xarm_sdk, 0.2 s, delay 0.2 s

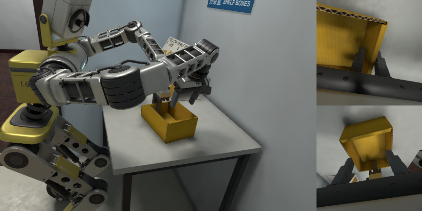R 482 -198 934, -10 29 -95, -94 -34 0, 74. L 421 -23 813, -4 12 -99, -34 93 12, 23. Base. Camera 251 -837 1257, 19 87 -46, 98 -16 11
right.set_servo_cartesian([481.9, -197.7, 934.3, -179.9, 18.0, -70.3])
right.set_gripper_position(571)
left.set_servo_cartesian([420.9, -23.4, 812.7, 172.9, 0.1, -160.2])
left.set_gripper_position(174)
base.move(0.0, 0.0, 0.0)

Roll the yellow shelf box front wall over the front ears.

right.set_servo_cartesian([489.2, -218.2, 942.7, -180.1, 15.1, -70.3])
right.set_gripper_position(617)
left.set_servo_cartesian([419.3, -16.4, 806.9, 172.2, 0.0, -160.2])
left.set_gripper_position(79)
base.move(0.0, 0.1, 0.0)
